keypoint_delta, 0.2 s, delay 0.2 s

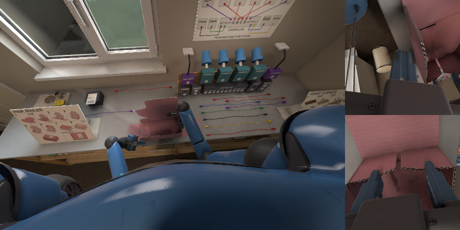R 61 795 364, 0 100 0, 14 0 -99, 63. L -208 814 224, 57 79 23, 21 -41 89, 0. Base. Camera 887, 0 88 48, 100 0 0

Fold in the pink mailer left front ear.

R500505499501499500500499500 L485512544500501496494504500 B500500500
